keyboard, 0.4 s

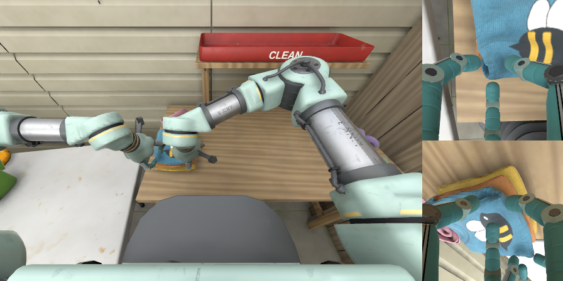R -82 441 318, -6 92 38, -83 16 -53, 34, tips 0 -25 147, 22 12 147, -21 12 147. L -218 441 318, 7 92 38, 83 -27 50, 33, tips 0 25 146, 21 -12 147, -21 -12 147. Base. Head 0 48. Camera 539, 0 75 67, 100 0 0

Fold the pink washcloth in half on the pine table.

R> d23 r28 w2 k4 q7 l3 L> a6 r27 w1 k4 q2 j1
